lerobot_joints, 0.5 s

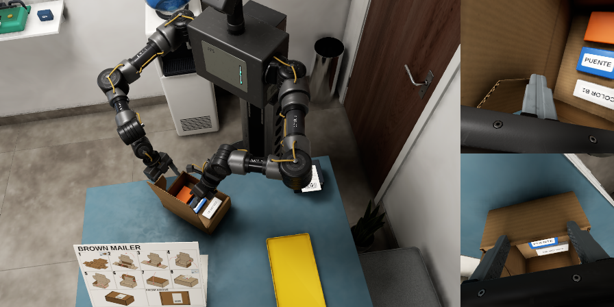R joints 82 14 -93 82 -61 5 63, 547 8 89, -3 44 -90, -100 -8 0, 79. L joints 89 40 -96 115 -59 -32 66, 587 186 158, 56 -22 -80, -83 -6 -56, 0. Torso joints 799. Base. Camera 938 750 1489, -39 -37 -84, -61 79 -7
{"right_j1.pos": 82.1, "right_j2.pos": 13.7, "right_j3.pos": -92.7, "right_j4.pos": 82.1, "right_j5.pos": -60.9, "right_j6.pos": 4.9, "right_j7.pos": 63.3, "right_grip.pos": 72, "left_j1.pos": 89.2, "left_j2.pos": 40.0, "left_j3.pos": -95.8, "left_j4.pos": 114.9, "left_j5.pos": -59.4, "left_j6.pos": -31.6, "left_j7.pos": 66.4, "left_grip.pos": 0, "t1.pos": 799.2, "forward.pos": 0.0, "left.pos": 0.0, "turn_left.pos": 0.0}

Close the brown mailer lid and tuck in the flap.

{"right_j1.pos": 81.2, "right_j2.pos": 12.6, "right_j3.pos": -93.9, "right_j4.pos": 80.9, "right_j5.pos": -60.7, "right_j6.pos": 3.7, "right_j7.pos": 62.9, "right_grip.pos": 72, "left_j1.pos": 110.5, "left_j2.pos": 31.7, "left_j3.pos": -102.3, "left_j4.pos": 108.9, "left_j5.pos": -72.0, "left_j6.pos": 3.0, "left_j7.pos": 80.4, "left_grip.pos": 36, "t1.pos": 797.6, "forward.pos": 0.0, "left.pos": 0.0, "turn_left.pos": 0.0}
